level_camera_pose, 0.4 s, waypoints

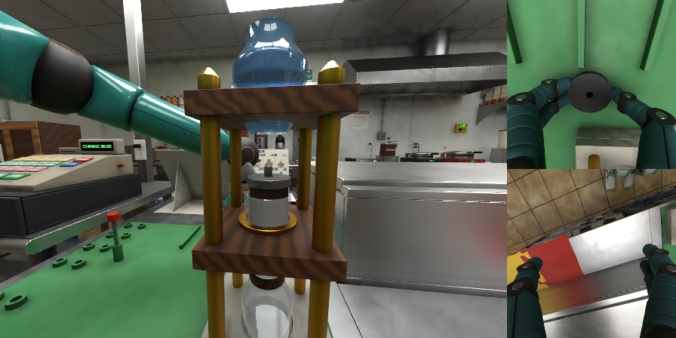R 402 -82 26, 0 100 0, -92 0 40, 126, tips 0 -75 146, 12 74 147, -12 74 147. L -24 249 366, 0 100 1, 99 0 -12, 47, tips 0 32 145, 12 -31 146, -12 -33 146. Base. Head 24 7. Camera 278, 0 13 99, 100 0 0
R600480257500600500408500540126t500500500i500500500m500500500 L494562342500600501599500488047t500500500i500500500m500500500 B500500500 E500500

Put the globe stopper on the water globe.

L494547342500600500599500490032t500472491i500522494m500524494
